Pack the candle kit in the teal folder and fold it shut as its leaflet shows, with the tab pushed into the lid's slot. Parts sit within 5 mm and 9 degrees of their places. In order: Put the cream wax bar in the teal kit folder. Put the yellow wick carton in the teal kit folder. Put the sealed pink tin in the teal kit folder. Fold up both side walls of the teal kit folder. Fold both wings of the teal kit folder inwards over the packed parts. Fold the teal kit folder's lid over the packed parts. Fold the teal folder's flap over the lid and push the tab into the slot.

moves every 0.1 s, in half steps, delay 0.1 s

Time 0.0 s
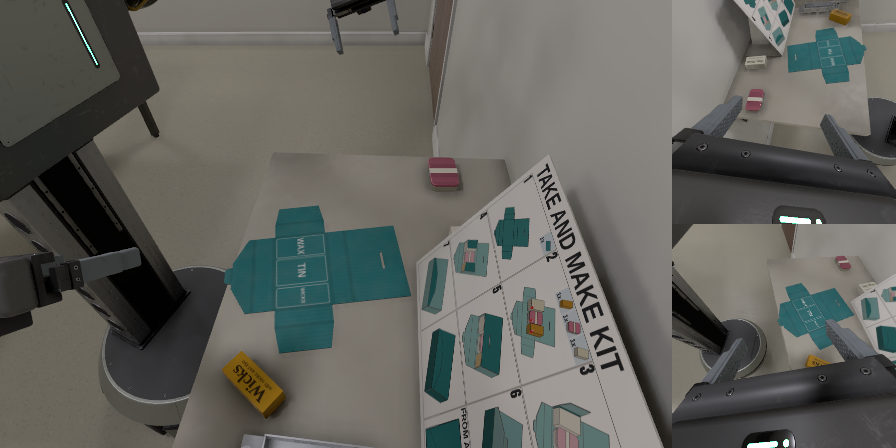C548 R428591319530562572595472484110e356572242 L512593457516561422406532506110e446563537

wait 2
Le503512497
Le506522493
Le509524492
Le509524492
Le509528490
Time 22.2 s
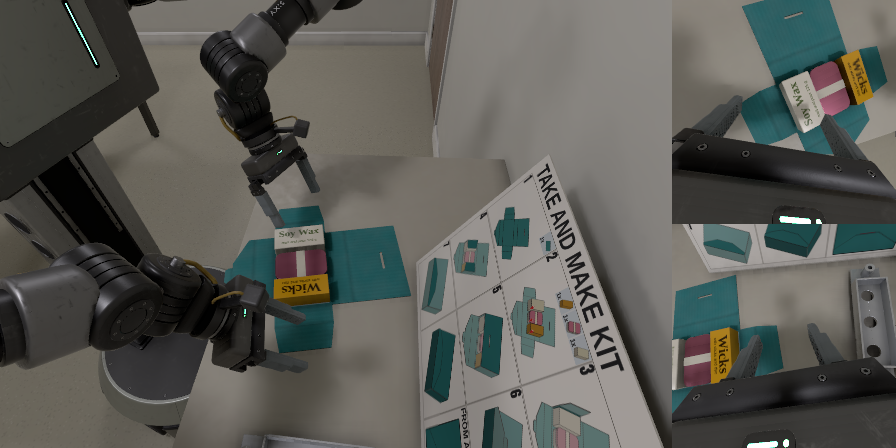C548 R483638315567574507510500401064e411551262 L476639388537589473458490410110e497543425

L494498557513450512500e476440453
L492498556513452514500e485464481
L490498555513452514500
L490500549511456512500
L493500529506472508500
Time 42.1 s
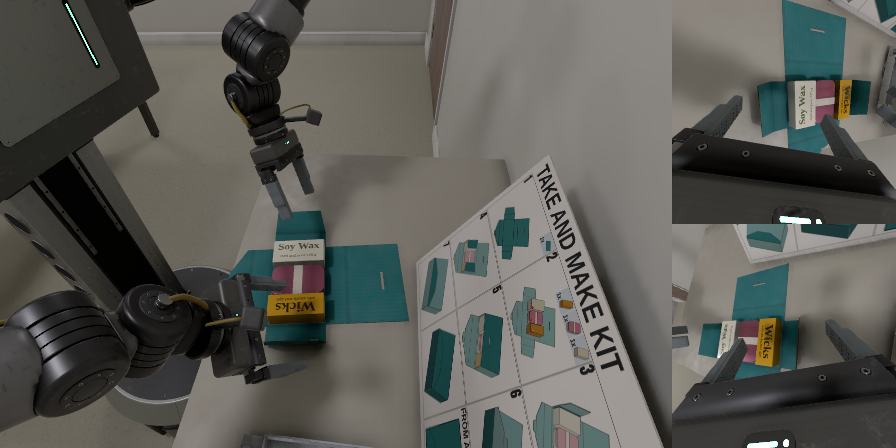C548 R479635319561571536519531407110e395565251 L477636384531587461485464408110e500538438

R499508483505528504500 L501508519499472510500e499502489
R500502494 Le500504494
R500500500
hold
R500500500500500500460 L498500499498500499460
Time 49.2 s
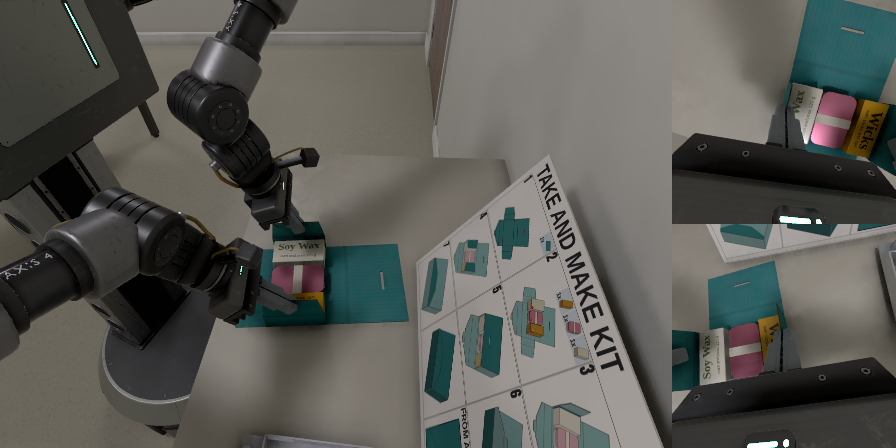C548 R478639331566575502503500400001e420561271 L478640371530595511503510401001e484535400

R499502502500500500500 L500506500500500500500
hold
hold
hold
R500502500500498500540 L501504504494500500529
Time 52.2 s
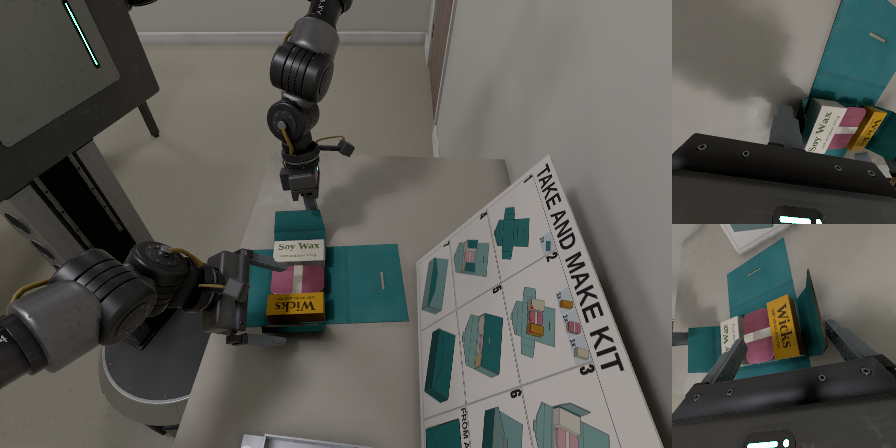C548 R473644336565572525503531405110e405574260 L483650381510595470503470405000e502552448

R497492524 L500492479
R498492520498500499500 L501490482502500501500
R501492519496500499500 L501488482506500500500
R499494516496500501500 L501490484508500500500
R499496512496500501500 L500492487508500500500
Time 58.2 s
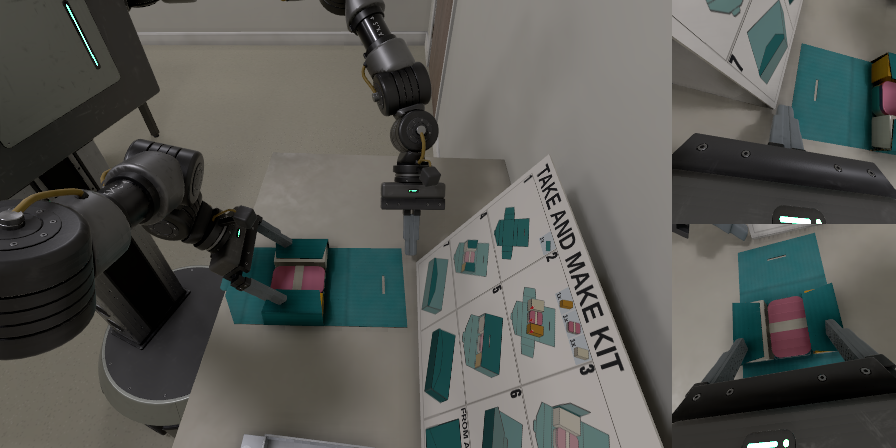C548 R473645352566575501501500400110e436565295 L529650362497576435400500504000e501561451

hold
hold
L496508499
L495516496500498500500
L495518496
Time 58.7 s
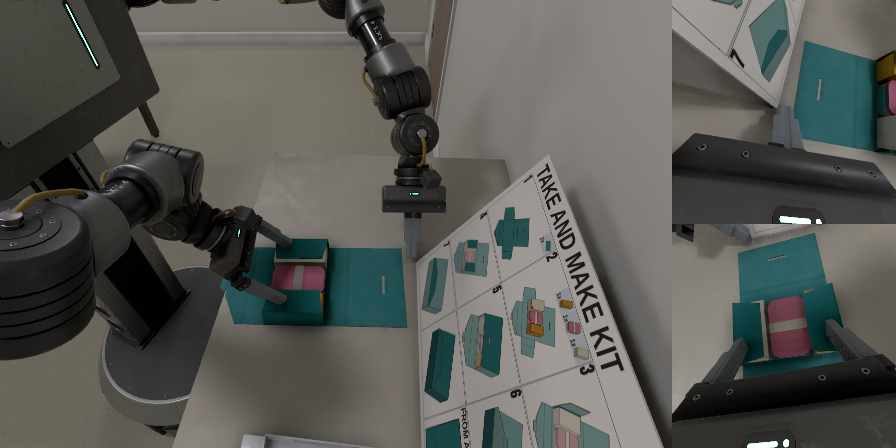C548 R473645352566575501501500400110e436565295 L529652362498576435400500504000e501562451

L494512498
L494506500
L494502500
L492502500
L492500500
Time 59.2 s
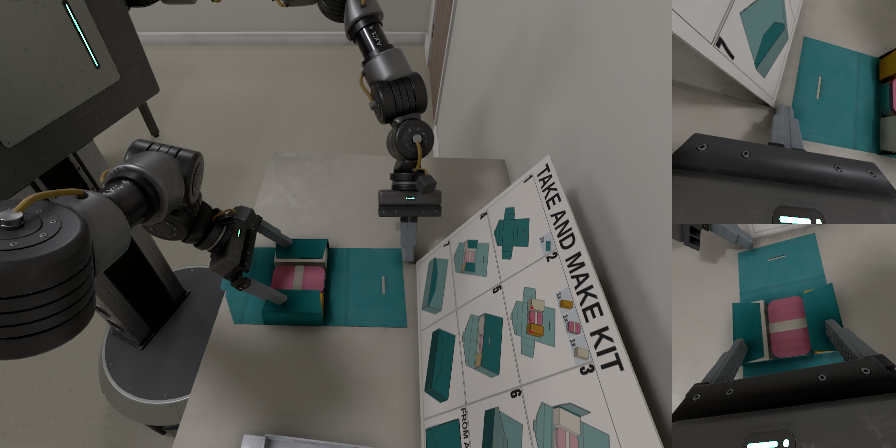C548 R473645352566575501501500400110e436565295 L528653362498575434400500503000e501563451

hold
hold
hold
L494496498
L494490498
L494484498
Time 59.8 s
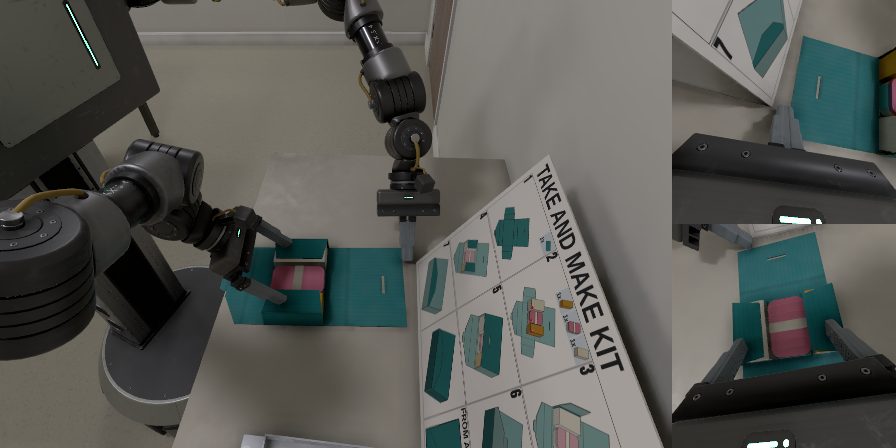C548 R472645352566575501501500400110e436565295 L527652362499576435400501503000e501562452

L494480498
L492472498
L490464499
L486458498
L482456499
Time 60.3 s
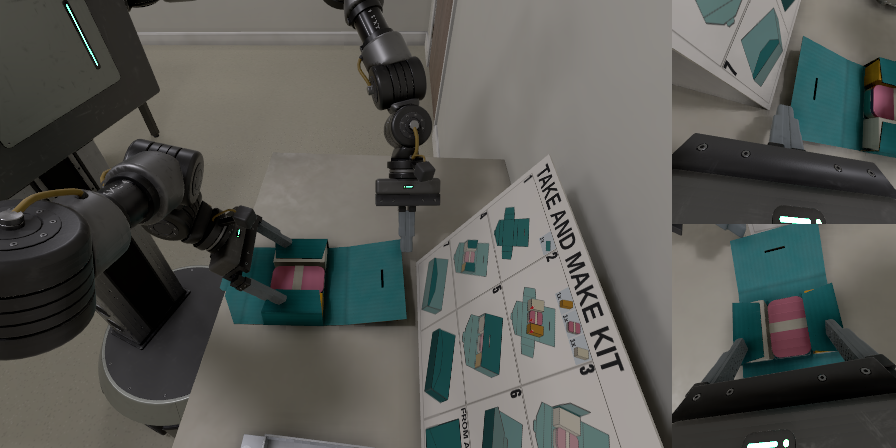C548 R472645352566575501501500400110e436565295 L526644362499576435400501503000e501556455

L477454500
L475456499
L473458498
L469460499
L471466500
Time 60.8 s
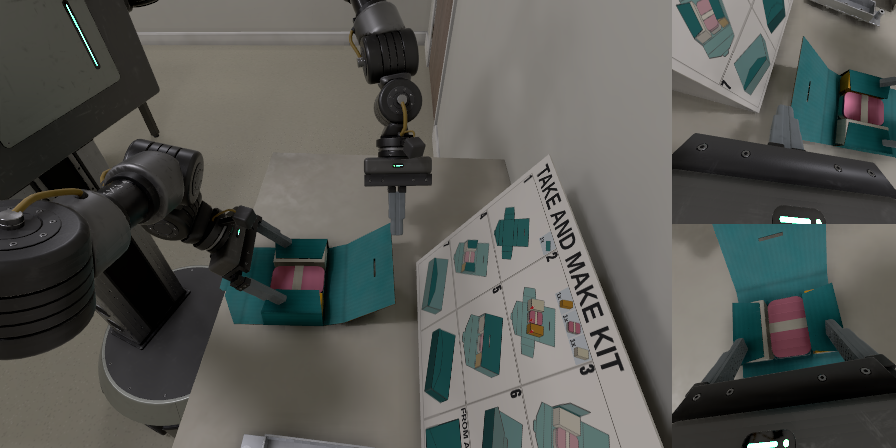C548 R472645352566575501501500400110e436565295 L520632362499576435400501503000e501548459

L477476500
L502490499
L528506498
L547540497
L551570498e501548467
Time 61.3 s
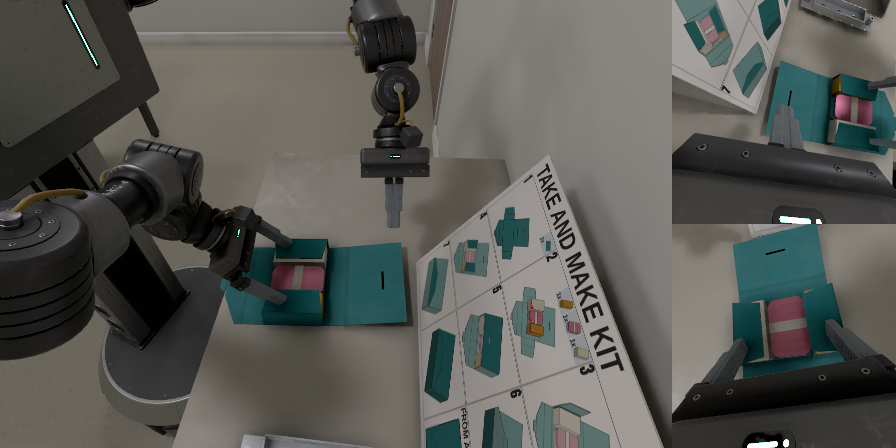C548 R472645352566575501501500400110e436565295 L522632362498576435400500503000e501549458

L540588499e502556465
L527584500
L515554500
L506520500
hold
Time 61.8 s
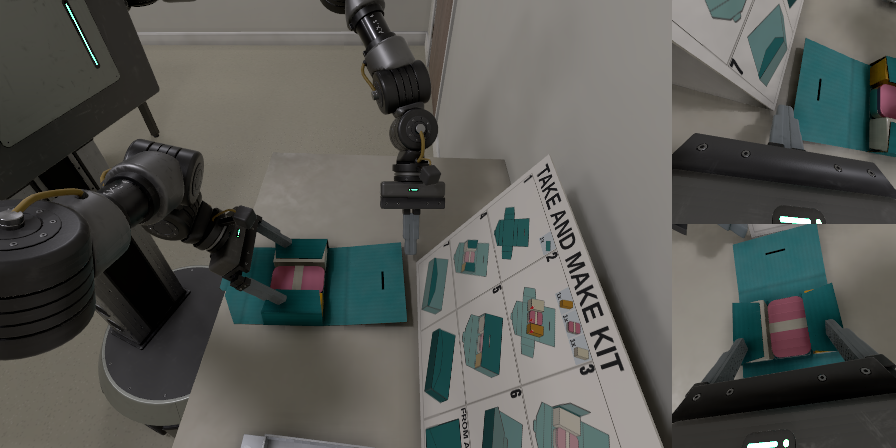C548 R472645352566575501501500400110e436565295 L529648362498576435400500504000e501560452

hold
L498514499
L496524499
L492522500
L492512500
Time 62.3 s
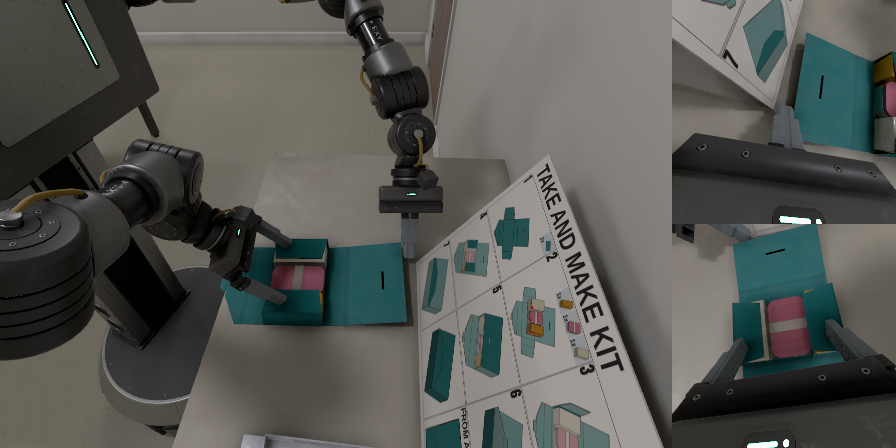C548 R472645352566575501501500400110e436565295 L527651362498576434400500503000e501562452

L494502500499500502500
L496494501501500504500
L496488501500500508500
L496484501501500511500
L494480500501500511500
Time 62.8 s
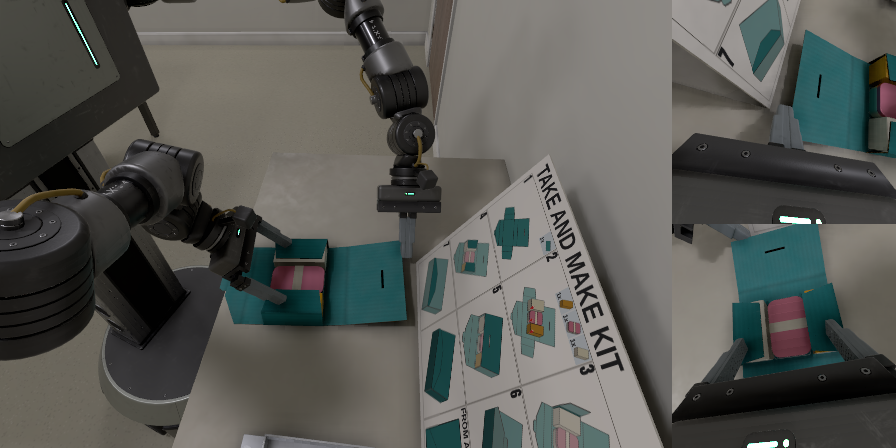C548 R472645352566575501501500400110e436565295 L526649362494575434400495503000e501561452

L492476500500500513500
L487468500501500519500
L481460501500500523500
L473452500501500525500
L465448500500500527500
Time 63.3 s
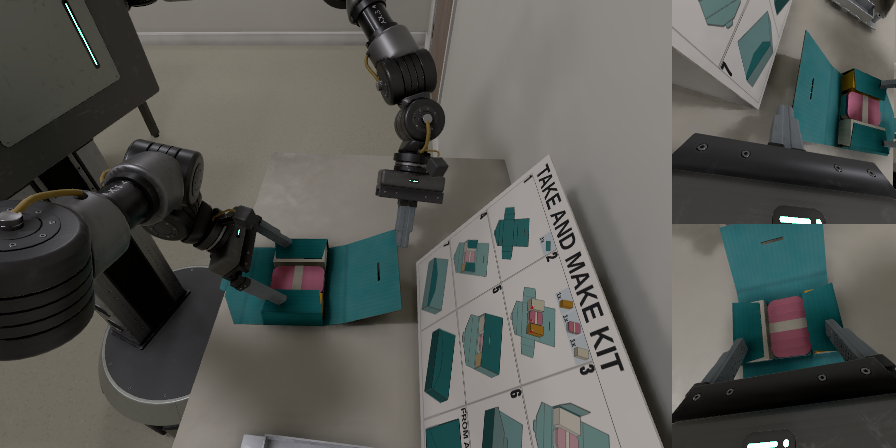C548 R472645352566575501501500400110e435565295 L522640362482574435402478503000e502556453

L456446500500500523500
L452450500499500516500
L448456501
L444464500501502504500
L444480500
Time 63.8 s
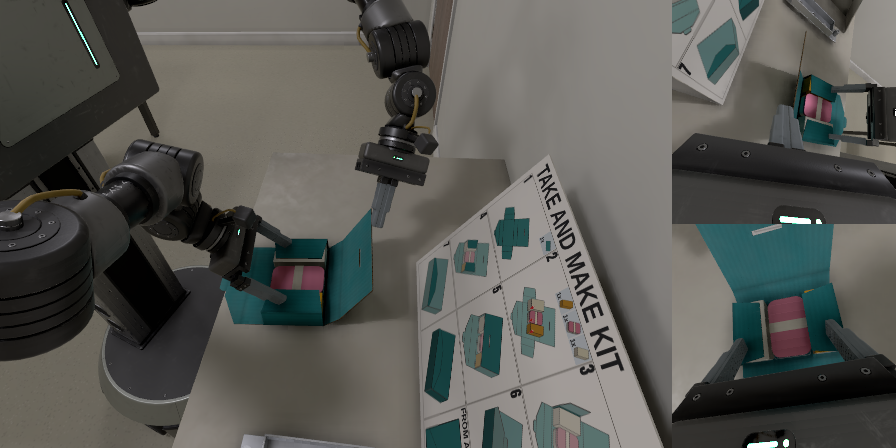C548 R472645352566575501501500400110e435565294 L509627363472571435406466503000e501550460

L444496500500500500500
L443514502498500491500e497498516
L441526501499500481500
L433534501501500475500
L435522500500500473500
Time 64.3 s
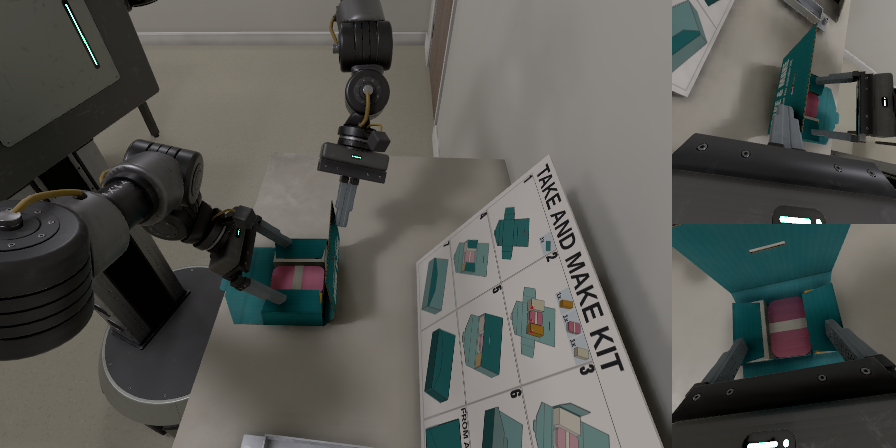C548 R472645352566575501501500400110e435565295 L493630363481573435403477503000e501549464

L441516501499502475500
L449518502500502477500
L456522502500500479500
L464522502501500482500
L479516500501500490500
